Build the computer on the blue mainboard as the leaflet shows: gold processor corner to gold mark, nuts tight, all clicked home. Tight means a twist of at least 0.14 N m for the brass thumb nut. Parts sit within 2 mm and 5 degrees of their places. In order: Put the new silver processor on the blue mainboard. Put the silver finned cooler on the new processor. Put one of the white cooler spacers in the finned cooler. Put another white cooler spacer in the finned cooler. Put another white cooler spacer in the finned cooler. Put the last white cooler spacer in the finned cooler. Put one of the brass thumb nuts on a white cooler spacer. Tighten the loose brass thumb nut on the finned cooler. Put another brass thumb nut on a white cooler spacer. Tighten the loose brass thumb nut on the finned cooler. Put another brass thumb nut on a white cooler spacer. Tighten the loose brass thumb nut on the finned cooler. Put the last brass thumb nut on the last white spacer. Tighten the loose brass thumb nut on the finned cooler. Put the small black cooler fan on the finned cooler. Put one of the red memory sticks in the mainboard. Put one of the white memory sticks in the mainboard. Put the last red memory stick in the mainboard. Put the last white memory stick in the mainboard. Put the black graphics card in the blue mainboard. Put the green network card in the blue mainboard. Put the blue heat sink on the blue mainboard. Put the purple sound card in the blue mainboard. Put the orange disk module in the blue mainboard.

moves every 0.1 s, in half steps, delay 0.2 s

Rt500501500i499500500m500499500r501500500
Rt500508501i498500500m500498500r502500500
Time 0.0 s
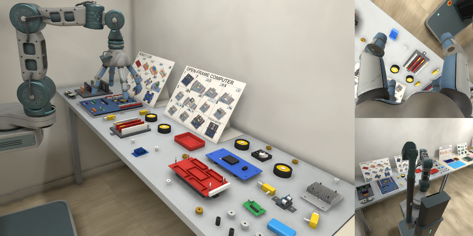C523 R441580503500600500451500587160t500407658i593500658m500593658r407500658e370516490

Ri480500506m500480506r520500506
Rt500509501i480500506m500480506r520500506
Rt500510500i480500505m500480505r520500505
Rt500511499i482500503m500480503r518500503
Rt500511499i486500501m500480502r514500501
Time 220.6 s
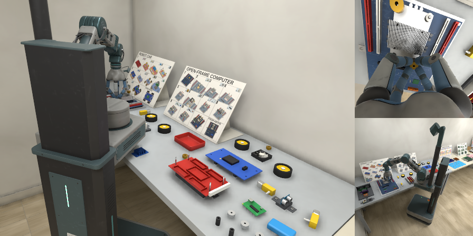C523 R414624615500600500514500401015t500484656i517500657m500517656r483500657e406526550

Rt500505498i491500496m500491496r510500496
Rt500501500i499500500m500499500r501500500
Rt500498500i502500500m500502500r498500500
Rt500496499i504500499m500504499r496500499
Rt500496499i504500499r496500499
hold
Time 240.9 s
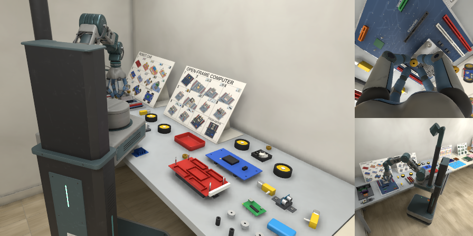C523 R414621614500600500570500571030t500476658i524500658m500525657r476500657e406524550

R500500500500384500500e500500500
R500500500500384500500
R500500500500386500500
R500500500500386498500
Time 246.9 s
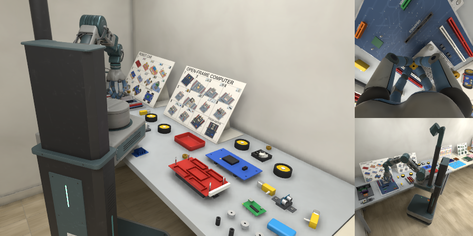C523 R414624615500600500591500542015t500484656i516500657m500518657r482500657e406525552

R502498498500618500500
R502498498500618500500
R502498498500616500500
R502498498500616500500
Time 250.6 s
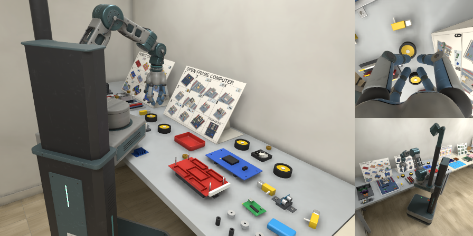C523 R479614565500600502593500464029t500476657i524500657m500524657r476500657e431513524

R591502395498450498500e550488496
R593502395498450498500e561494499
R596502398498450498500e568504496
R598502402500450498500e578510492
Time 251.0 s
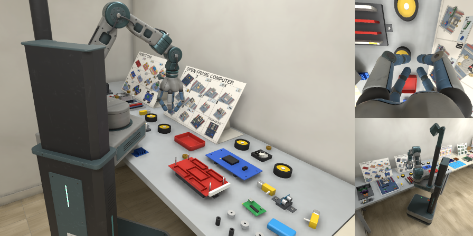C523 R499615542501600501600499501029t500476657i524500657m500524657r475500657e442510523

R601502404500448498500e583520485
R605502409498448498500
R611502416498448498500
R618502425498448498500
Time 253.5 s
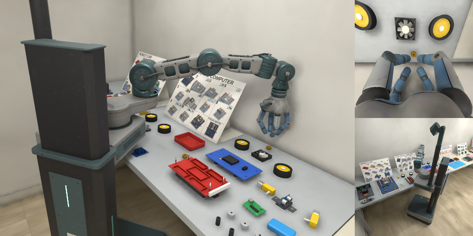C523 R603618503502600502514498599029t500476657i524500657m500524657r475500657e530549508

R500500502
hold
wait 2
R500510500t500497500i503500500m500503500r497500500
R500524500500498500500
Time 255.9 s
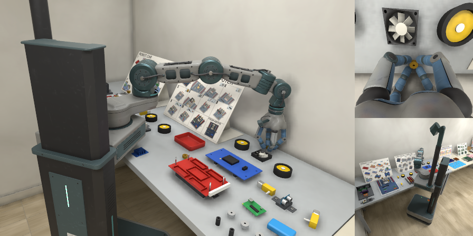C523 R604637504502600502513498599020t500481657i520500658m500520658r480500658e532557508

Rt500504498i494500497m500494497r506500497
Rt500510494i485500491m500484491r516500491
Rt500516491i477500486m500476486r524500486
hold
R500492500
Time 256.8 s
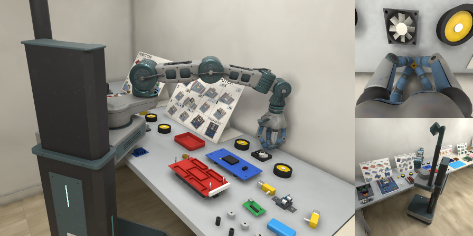C523 R604634504502600502513498599014t500484657i516500657m500517657r483500657e532555508

R456450489500488500500t500516491i475500484m500474484r525500484e458456506
R424472481498482500500e433456514
R395486476498476500500e411452514
R373492475498468502500e393448512
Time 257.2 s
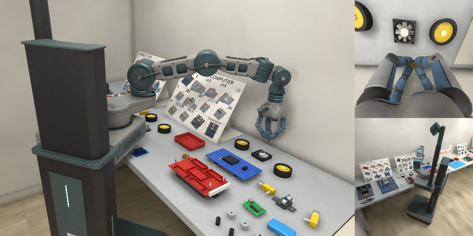C523 R598622502503600502507498600014t500484657i516500657m500517657r483500657e522547510

R361496479498464502500
R359494491498462500500
R357498502496458503500
R361496515496456503500
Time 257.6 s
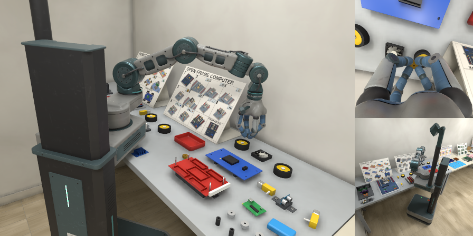C523 R571620498503600502483499599014t500484656i516500657m500517657r483500657e497534512

R365498529498454502500
R371496542498452502500
R377496557496450503500e411438524
R384498572496450503500e420438530
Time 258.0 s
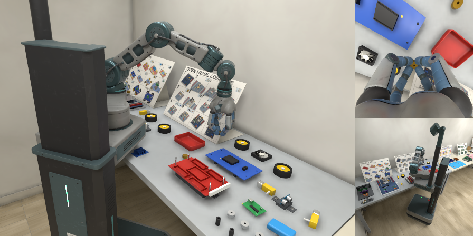C523 R545620501503600502456500590014t500484656i516500657m500517657r483500657e478525514

R391498583498450502500
R399498592498450502500
R406496599498452502500
R415496608498452502500
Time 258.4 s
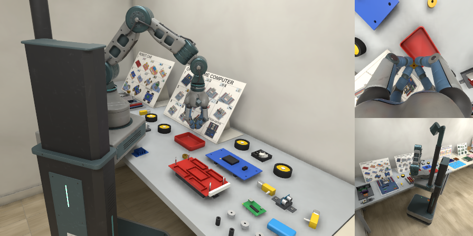C523 R517619518502600501423501564014t500484656i516500657m500517657r483500657e454511520

R422496611500452502500
R426498614500454502500
R431498618500454502500
R431498620500454502500
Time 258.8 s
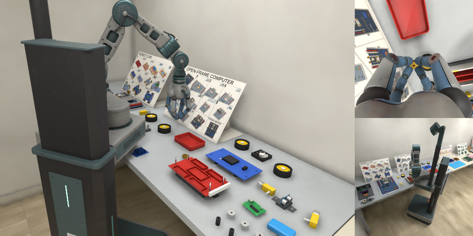C523 R499618541502600500406502533014t500484656i516500657m500517657r483500657e442509526

R434496621500454502500
R434496621500454500500
R436498621500454500500
R433498619500454502500e479524550
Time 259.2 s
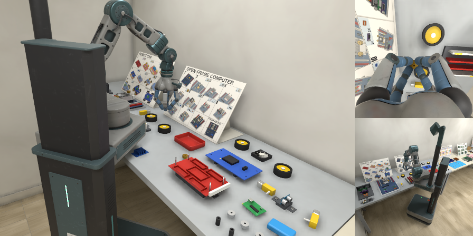C523 R484618567501600500400501499014t500484656i516500657m500517657r483500657e436510535

R433498619500454502500
R429496616500454500500
R424496615502454500500
R420498609502452502500
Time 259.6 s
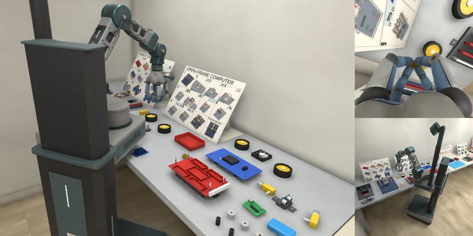C523 R470617594501600499406500465014t500484656i516500657m500517657r483500657e432515547

R415498604500452502500
R413498594500454500500
R411498582502456500500e466530544
R423500562502462502500e471528533
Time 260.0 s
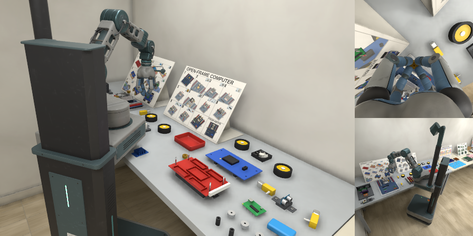C523 R452617617500600499425499434014t500484656i516500657m500517657r483500657e426521559

R440508544502472502500
R462512528502482502500
R480512513
R491508505500496500500
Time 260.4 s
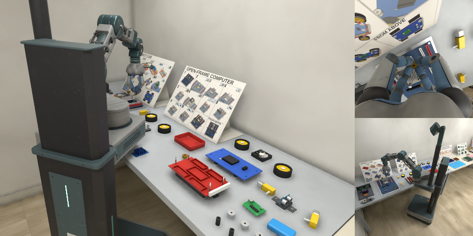C523 R437618629500600499444500417014t500484656i516500657m500517657r483500657e421526565

hold
hold
hold
hold
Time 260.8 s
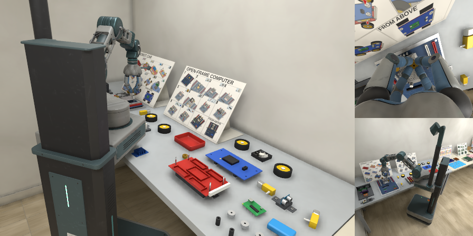C523 R435619631500600499446499416014t500484656i516500657m500517657r483500657e421526566

hold
R502502502501506506500
R504506501500510510500
R506508501
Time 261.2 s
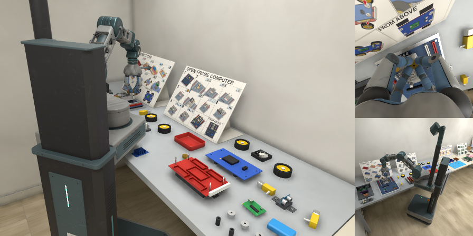C523 R435619631500600499446499416014t500484656i516500657m500517657r483500657e422526566

R502506500
R500504498500500502500
hold
R502502500
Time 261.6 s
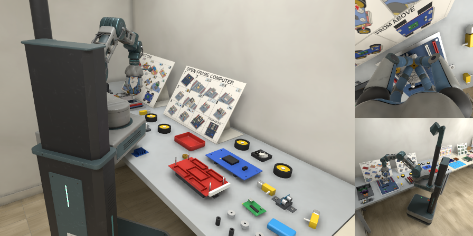C523 R435621631496600499443497418014t500484656i516500657m500517657r483500657e424527567

hold
hold
hold
Rt500515492i475501484
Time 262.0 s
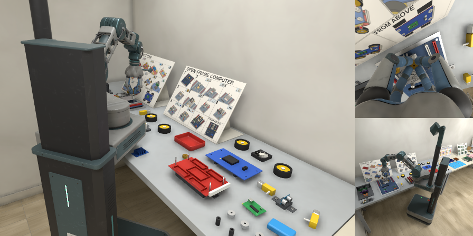C523 R435621631495600499443497418014t500484656i516500657m500517657r483500657e424527567

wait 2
R500502500500496500500
R500504502500490498500
R500504502
R500504500
hold
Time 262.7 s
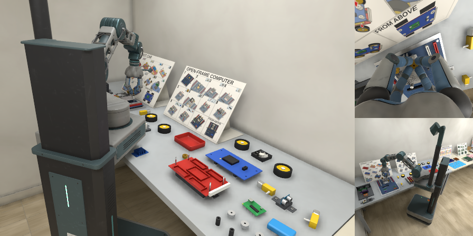C523 R436622631496600499446497416014t500484656i516500657m500517657r483500657e424528567

R500502500
R500504500
R500506500
R500506500
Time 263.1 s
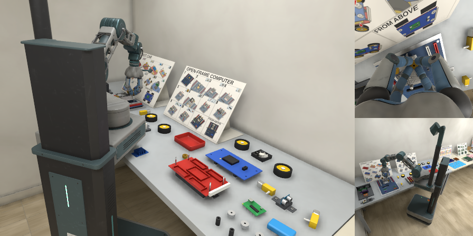C523 R436623631496600499446497416014t500484656i516500657m500517657r483500657e424528567

R500504500
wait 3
R500506500
hold
hold
R500502500t500508496i487500493m500486493r514500493
R500500500t500501500i500500501m500501500r500500501
Rt500498500i502500500m500502500r498500500
Rt500496500i504500500m500504500r496500500
R500502500502500498500t500494500i506500499m500505500r495500499
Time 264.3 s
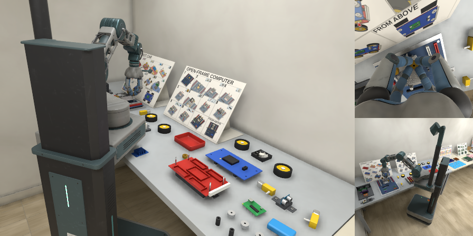C523 R435623631496600499446497416017t500483657i518500657m500518657r482500658e424528567

R500500500501500494500t500493500i507500500m500506500r494500500
R498498498501500494500t500496500i504500500m500504500r496500500
R498500500501500496500t500498500
hold
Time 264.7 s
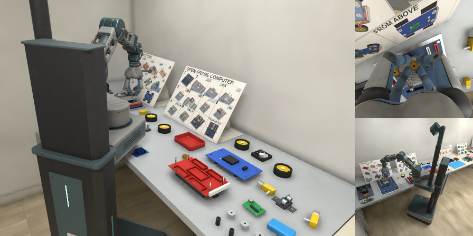C523 R436623631499600500446499416028t500476657i524500657m500524657r477500657e422528567

hold
Rt500503500i496500500m500496500r504500500
hold
Rt500504500r504500500
Rt500504500i496500500m500496500r505500500
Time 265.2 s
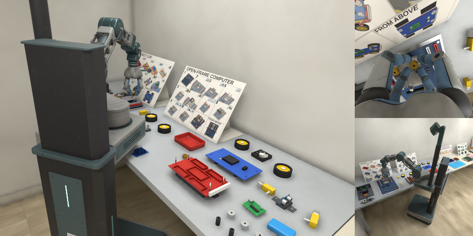C523 R435623631500600500446500416028t500477657i523500657m500524657r477500657e421528567

Ri496500500m500496500
Rt500504500i496500500m500496500r505500500
Rt500504500i496500500m500501500r499500500
Ri501500500m500501500r499500500
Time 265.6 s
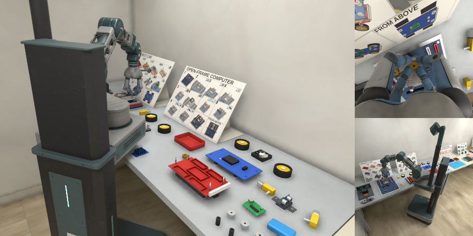C523 R435623631500600500446500416019t500481657i519500657m500520657r481500658e421528567

Rt500502499i494500497m500493497r507500497
Rt500508495i485500492m500483492r518500491
R500500498500504500500t500511493i480500489m500479489r521500489
R500500498500528500500m500481490r519500490
R500500500500558500500r519500490
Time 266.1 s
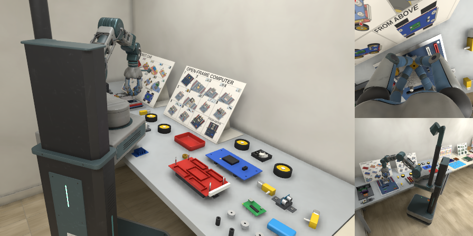C523 R435623631500600500445500416015t500484656i517500657m500518657r483500657e421528567

R500498500500586500500t500511494i480500488m500480489r520500488e495508497
R500498500500606500500t500513493i477500487m500478487r523500487
R500500500500614500500t500514492i475500485m500475485r525500485
R500500500500614500500
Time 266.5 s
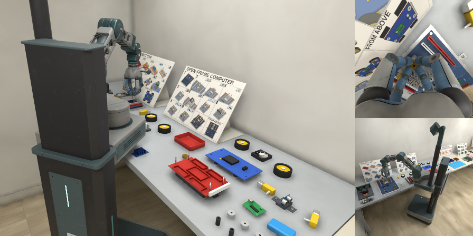C523 R435623631500600500408500461015t500484656i517500657m500518657r483500657e421529566

R500498500500614500500e495508497
R500498500500614500500
R500498500500614500500
R500498500500616500500
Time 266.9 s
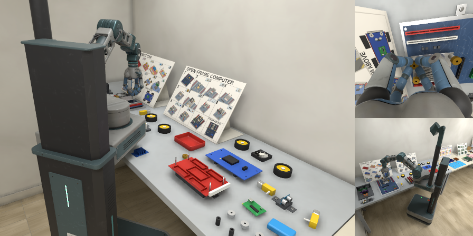C523 R435623631500600500406500534014t500484656i517500657m500517657r483500657e420529566

R500498500500616500500e498506498
R500498502500614500500
R500498502500614500500
R500498502500614500500e498506498
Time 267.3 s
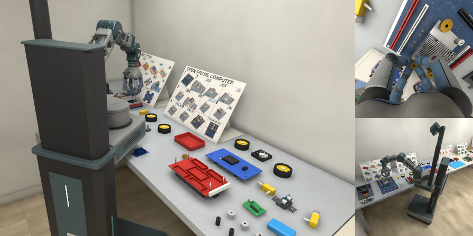C523 R435623631500600500475500597014t500484656i517500657m500517657r483500657e420531566

R500498500502616500500
R502498500502616500500i475499485m501476486r525499485
R502498502500614502500i475499485m501475486r525499485e502506498
R502498502500614502500i475499484m501475485r525499485
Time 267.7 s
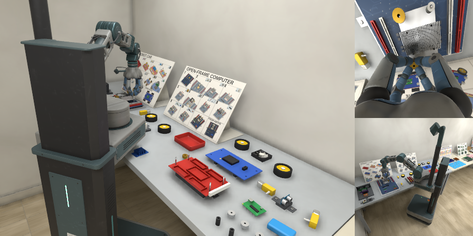C523 R435623631501600500548500588014t500484656i516500657m500517657r483500657e419532565

R502498500500614500500i475499485m501475486r525499485
R502498500500616500500i475499485m502476486r525499485e497508494
R502498500502616500500i475499484m502476485r525499485
R502498500502614500500i475499484m502476485r525499484
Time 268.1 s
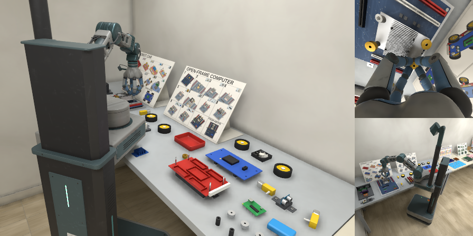C523 R435623631500600500599500511014t500484656i516500657m500517657r483500657e419533565

R502498500500614500500i475499484m502475485r525499484
R502498500500616500500i475499485m502476486r525499485
R502498500500616500500i475499484m502476485r525498485e497508494
R502498500500612500500i475498485m502476486r525498485
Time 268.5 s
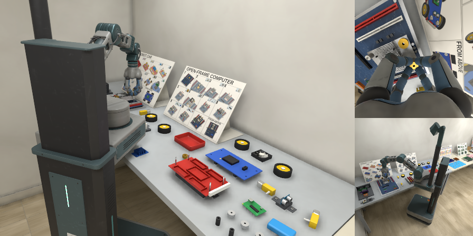C523 R435623631500600500581500441014t500484656i516500656m500517657r483500657e419534565

R502498500502596500500i475498485m502476486r525498485
R500498500502574500500i475498485m502476486r525498485
R500498498500542500500i475498485m502475486r525498485
Ri475498484m502475485r525498485
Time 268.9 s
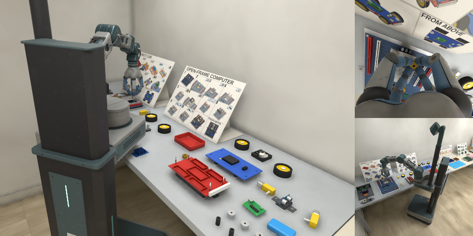C523 R435623631500600500512500401014t500484656i516500657m500517657r483500657e418535565

Ri475498484m502475485r525498485
Ri475498484m502475485r525498485
Rt500511494i480498489m502481489r519498489
Rt500504498i493499497m501493497r507499497
Rt500499500i501500500m500501500r499500500
Rt500497500i503500500m500503500r497500500
Rt500496500i504500500m500504500r496500500
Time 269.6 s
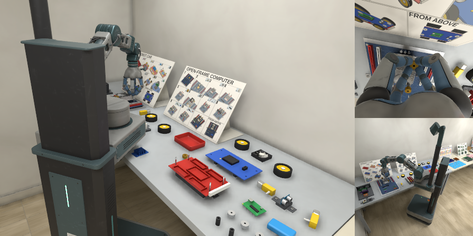C523 R435623631500600500505500400016t500483656i517500657m500518657r482500657e418535565

R500500500
hold
Rt500498500i503500500m500503500r497500500
Rt500498501i503500500
R500492500t500497501
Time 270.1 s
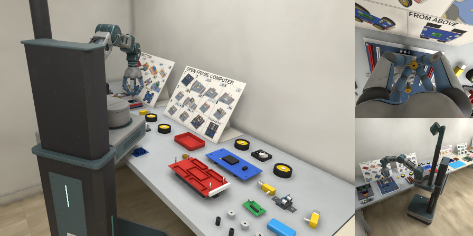C523 R435623631500600500506500400025t500478656i522500657m500523657r478500657e418535565

R500486500500496500500
R502488500500472500500r499500500
R502494500500442500500
R500498500500414500500e500498498
R500500498500394500500
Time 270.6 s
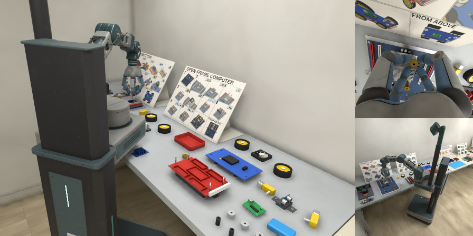C523 R435621631500600500520500402029t500476657i524500657m500524657r476500657e419533565

R500500498500386500500
R500500500500384500500e500498498
R500500500500384500500
R500500500500384500500
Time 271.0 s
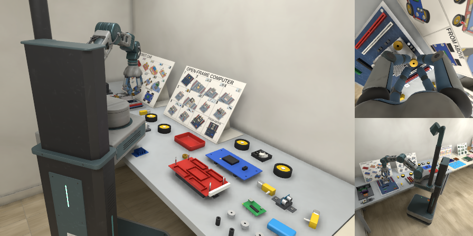C523 R435621631500600500577500436029t500476657i524500657m500524657r476500657e419532564

R502500502500384500500
R500500500498384500500e500502500
R500498500500386500500
R500498500500386500500
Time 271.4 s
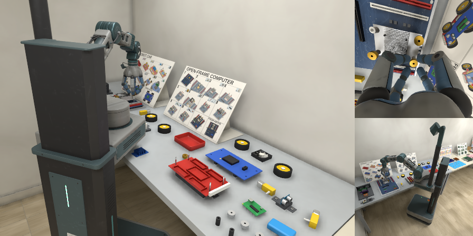C523 R435621631500600501598500517029t500476657i524500657m500524657r476500657e419531565

R502500500500384500500
R500502500500384500500
R500500500500384498500e498498502
R500500500500384498500
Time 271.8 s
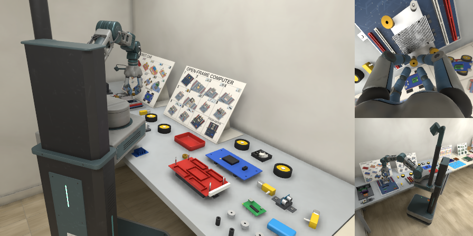C523 R435621631500600500541500591029t500476657i524500657m500524657r476500657e420530565

R500500500500384500500
R500500500500384500500e502498502
R500498500500386500500
R498498498500386498500
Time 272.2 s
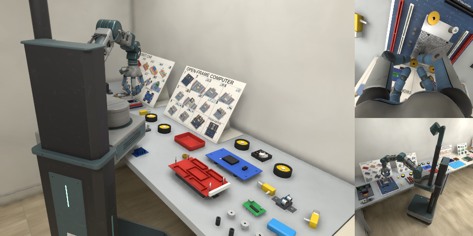C523 R436621631500600500457499590029t500476657i524500657m500524657r476500657e420530565

R500500500500384498500
R502500500500384500500e502500502
R500500500500384500500
R500500500500384498500
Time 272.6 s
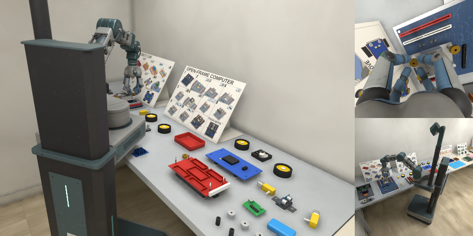C523 R435621631500600500404500526029t500476657i524500657m500524657r476500657e420529566

R500500500500384498500
R502500500500388500500
R500506498500404500500e500502502
R500512500500426500500
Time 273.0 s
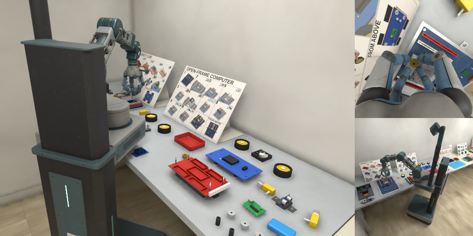C523 R435621631500600500412500453029t500476657i524500657m500524657r476500657e421527566

R498512500500458500500
hold
R502502500
hold
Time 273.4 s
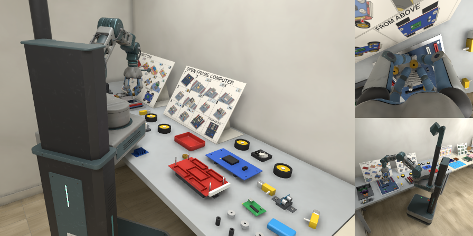C523 R435623631500600500451500413029t500476657i524500657m500524657r476500657e421528567

Rm500501501
Rm500502501
Rt500504500i496500500m500497501r505500500
Rm500496500
Rt500504500i496500500
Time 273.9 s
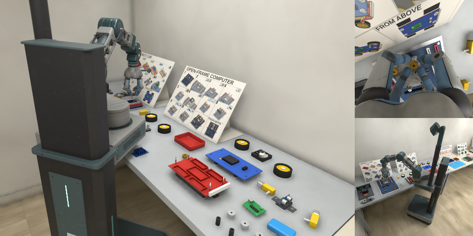C523 R435623631500600500450500413028t500476657i524500657m500523657r476500657e421528567

Rt500504500i496500500m500495500r505500500
Rt500504500i496500500m500496500r505500500
Rt500504500i496500500m500498500r502500500
Rt500502499i496500498m500495498r505500498
